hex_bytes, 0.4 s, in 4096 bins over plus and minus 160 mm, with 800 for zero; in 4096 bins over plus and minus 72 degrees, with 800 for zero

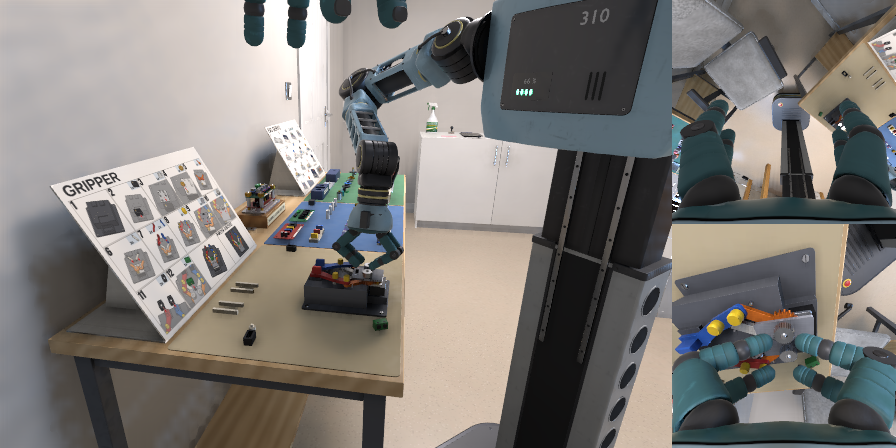R 60 340 687, -8 98 -19, 94 1 -35, 19, tips 19 -17 109, 19 17 109, -19 17 109, -19 -17 109. L -17 -46 294, 0 100 0, -50 0 87, 112, tips 19 66 131, 19 -66 131, -19 -66 131, -19 66 131. Base. Camera 401, 0 33 94, 100 0 0

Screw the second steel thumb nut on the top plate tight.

85E8D67E76E67FF299D55800800800800800800800800800800800800800800800800800800000800800800800800800800800800800800800800800800
